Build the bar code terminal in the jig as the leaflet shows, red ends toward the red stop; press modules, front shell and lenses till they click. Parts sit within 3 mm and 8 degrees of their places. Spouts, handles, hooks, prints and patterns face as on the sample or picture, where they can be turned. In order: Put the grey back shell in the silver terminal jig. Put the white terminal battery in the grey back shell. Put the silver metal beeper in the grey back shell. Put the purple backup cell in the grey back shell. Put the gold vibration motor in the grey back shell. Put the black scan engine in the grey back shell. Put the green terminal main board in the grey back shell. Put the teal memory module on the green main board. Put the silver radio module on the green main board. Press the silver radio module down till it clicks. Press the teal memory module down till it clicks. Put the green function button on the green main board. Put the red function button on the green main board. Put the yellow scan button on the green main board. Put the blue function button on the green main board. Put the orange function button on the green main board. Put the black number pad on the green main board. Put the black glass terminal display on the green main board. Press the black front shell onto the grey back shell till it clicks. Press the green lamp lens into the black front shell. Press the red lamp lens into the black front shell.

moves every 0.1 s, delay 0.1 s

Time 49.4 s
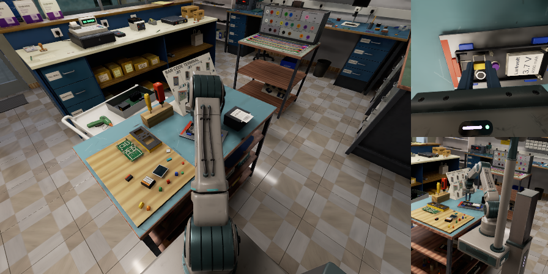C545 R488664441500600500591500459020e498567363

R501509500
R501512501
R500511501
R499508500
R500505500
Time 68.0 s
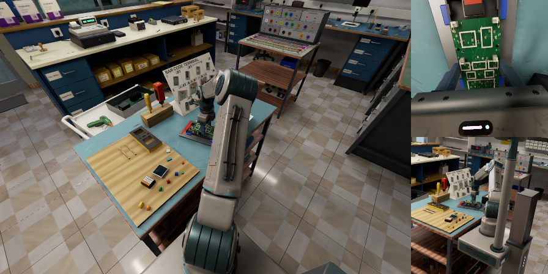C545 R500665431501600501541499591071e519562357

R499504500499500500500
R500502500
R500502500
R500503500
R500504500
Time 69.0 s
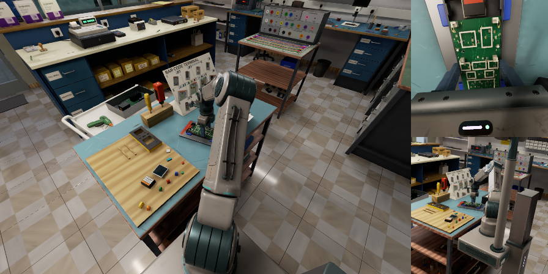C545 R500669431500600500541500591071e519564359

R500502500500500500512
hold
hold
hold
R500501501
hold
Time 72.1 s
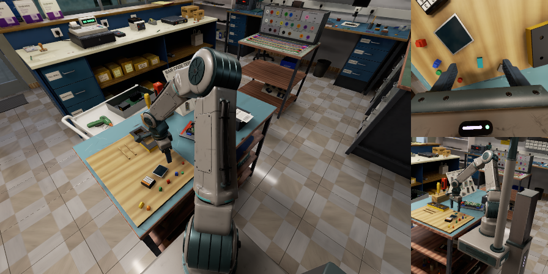C545 R451662383501600500446500584083e503545344

R505516504500499500460
R504517502500500500478
R502515501
R501513500
R500509500
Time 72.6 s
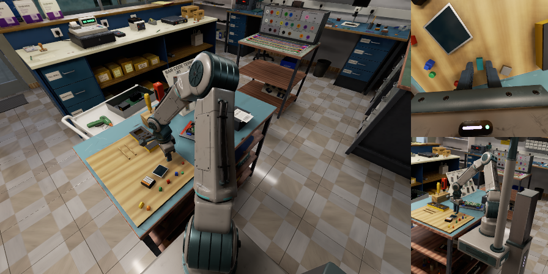C545 R454670384501600500445501584022e503548348

R500506500
hold
hold
hold
R500500500500500500478
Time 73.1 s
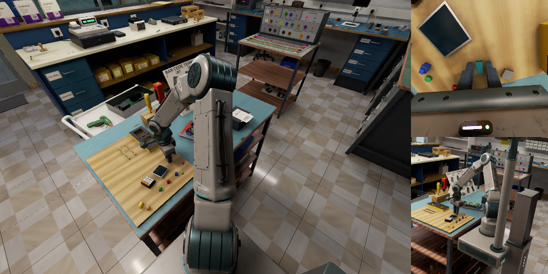C545 R454673384501600500445501584022e502550349

hold
hold
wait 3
R500497500
R500492500
R501484502500501501500
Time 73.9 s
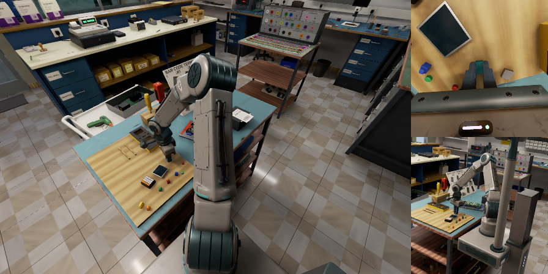C545 R454672384501600500445501584011e502550349

R505475507500504500500
R511472517500509500500
R519476529500515500500
R525484538500519500500
R527490543500522500500
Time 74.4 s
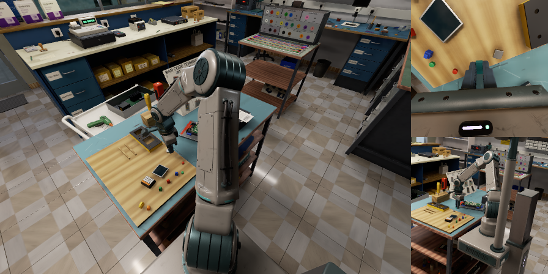C545 R458660392501600500456500590011e506545345

R527494543500522500500
R528497543501522500500
R528499544501522500500e508516515
R528500543501523500500e508519517
R528501543500523500500
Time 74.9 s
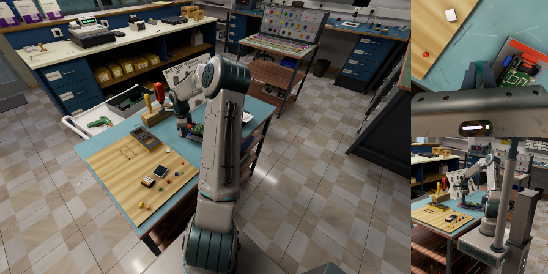C545 R473657414500600500496500600011e511552351

R527502543500522500500
R525504540501520500500
R521508534501517500500
R515509524501513500500
R509510514500507500500
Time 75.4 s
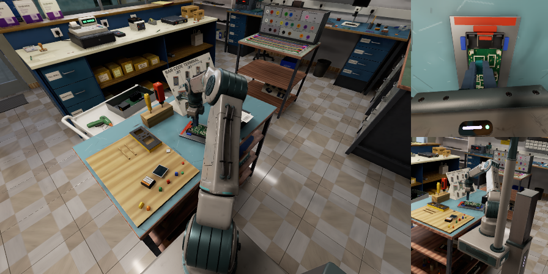C545 R487659436500600500534500594011e512564360

R504508506500503500500
hold
R500500500
hold
hold
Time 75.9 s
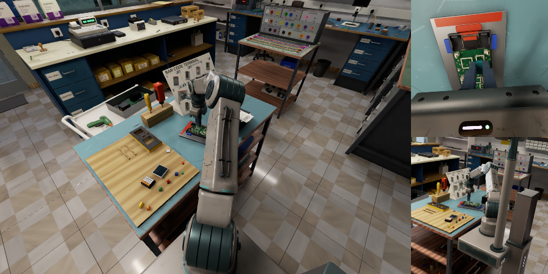C545 R489662440500600500541500591011e512568363

R500503501500500499500
R500506501
R500507501
R501506500
R500505500
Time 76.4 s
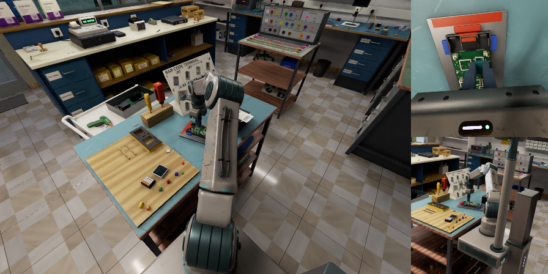C545 R490665440501600500541500591011e512569363

R500504500
R500503500
hold
R500501499
R500501500
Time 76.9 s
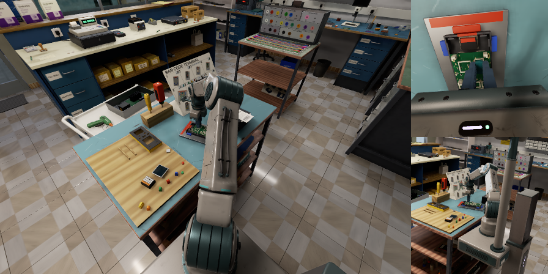C545 R490666440501600500541500591011e512570364

R500501500
hold
hold
hold
R500500500500500500518
hold
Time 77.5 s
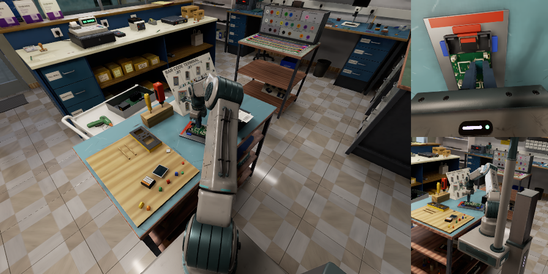C545 R490667440501600500541500591016e512570364

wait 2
R500499500
hold
R500495500
R500490500
R495484495500504500500
R486480486500510500500
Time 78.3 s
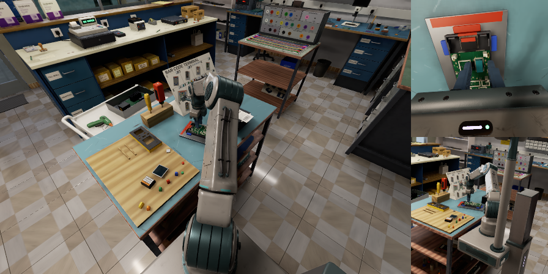C545 R490665440501600500541499591029e512569363

R475481475500517500500
R466487466500523500500
R461493461500526500500e479472480
R460497459500528500500e477476480
R460500459500528500500e475479480
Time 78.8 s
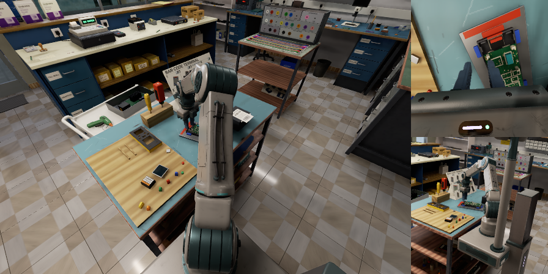C545 R476657426501600501569499573029e504556355

R460502459500528500500
R462504462499526500500
R467507466499523500500
R475510475500518500500
R485511485500511500500
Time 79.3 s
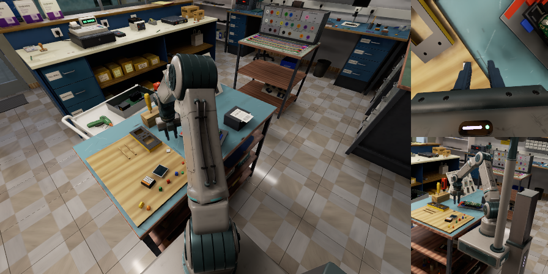C545 R455658406502600500595498532029e490547346

R493509493500505500500
R498505498
hold
hold
hold
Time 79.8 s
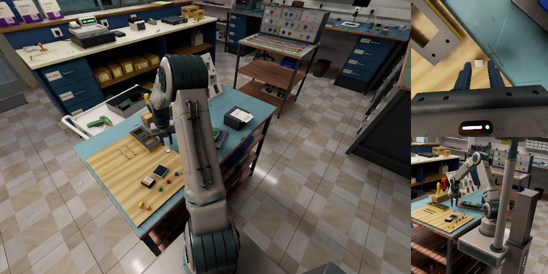C545 R451662402502600500598498522029e486547345

R500505496500501501500
R501511492500502501500
R501516492500503501500
R500517495
R500516497
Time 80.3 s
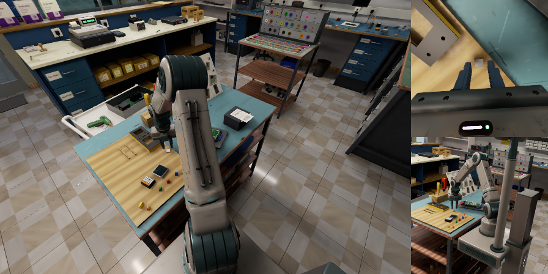C545 R451667399500600500598500519029e485547345

R501513499
R501509500
R500505500
R500503500
R500501500
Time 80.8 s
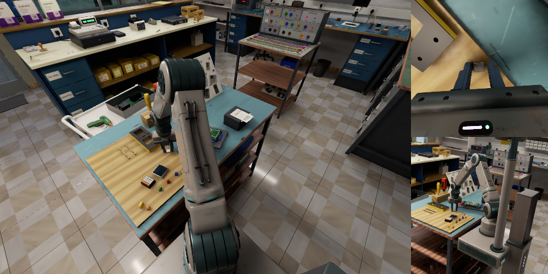C545 R451672398500600500598500519029e484550348

R500500500
hold
R500500500500500500471
R500500500
hold
hold
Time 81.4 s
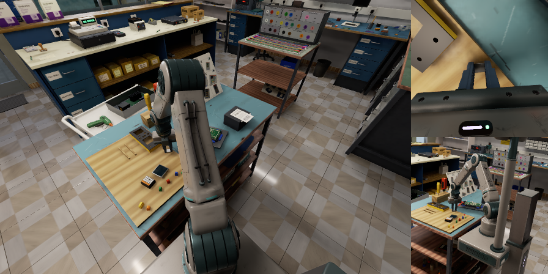C545 R451673398500600500598500519018e484550348

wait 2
R500499500
R500493500
R501486501
R506477505500503500500
R513470512499507500500
R524472523499512500500
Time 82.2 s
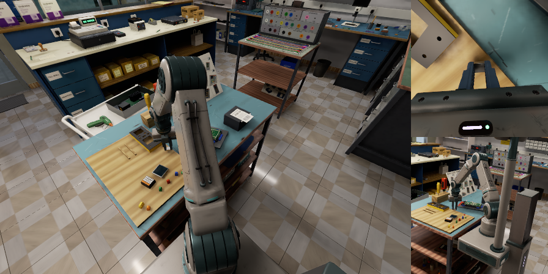C545 R452667399500600500599500517018e486547345

R533480533500516500500e517501505
R538489538500518500500e517508512
R540494539499519500500e514513515
R540498539500519500500e512516517
R539501539500519499500e512518519
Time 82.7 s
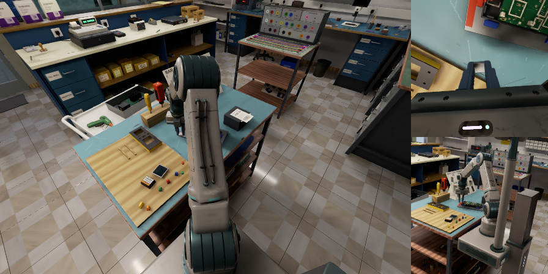C545 R469657416500600499599500488018e494549348

R535505535500517499500
R529508529500514499500
R519510518500510500500
R510510509501505500500
R504507504501502500500
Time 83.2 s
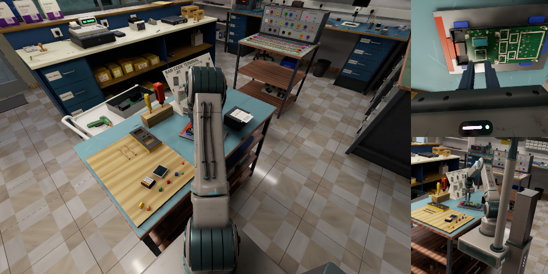C545 R486660432501600498592499461018e499559357

hold
hold
hold
hold
R500503500
R500506501501500499500
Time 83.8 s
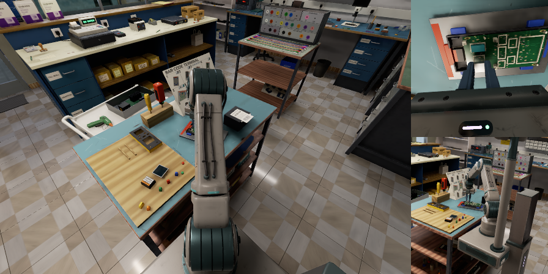C545 R487662433501600499591499459018e499560358

R500508501
R500507500
R501506500
R501504500
R500503500
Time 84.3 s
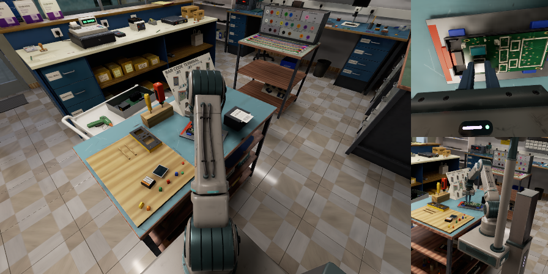C545 R487666434501600500591499459018e498562359

R500503500
hold
R500501500
hold
hold
R500497500500500500540
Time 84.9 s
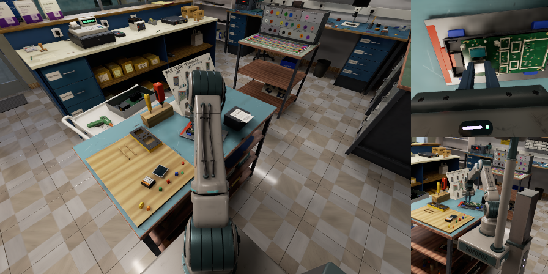C545 R487667434501600500591499459018e498562360

R501493499500500501540
R506493497501500502521
R512496495501499502500
R515499494501499503500
R515501493501500503500
